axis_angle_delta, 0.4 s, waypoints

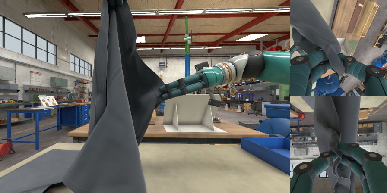R 495 -59 325, 6 95 -31, -100 6 0, 0, tips 0 -7 147, 12 6 148, -12 5 147. L 495 85 587, 65 -10 -75, 75 20 63, 0, tips 0 2 141, 12 -8 145, -12 -8 145. Base. Head 0 0. Camera 198 0 313, 100 0 0, 0 -100 0

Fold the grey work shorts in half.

right position: -0.6 -3.3 2.4; rotation: -0.95 0.11 -0.29 4.4; thumb: 0.0 3.4 -2.2; index: 0.0 -2.7 -1.6; middle: 0.0 -2.4 -1.5
left position: -0.4 0.0 -0.1; rotation: -0.59 0.81 0.00 1.2; gripper: 0.0; thumb: 0.0 -2.0 -1.3; index: 0.0 2.0 -1.0; middle: 0.0 2.0 -1.0
base: 0.0 0.0 0.0
head: 0.1 0.2
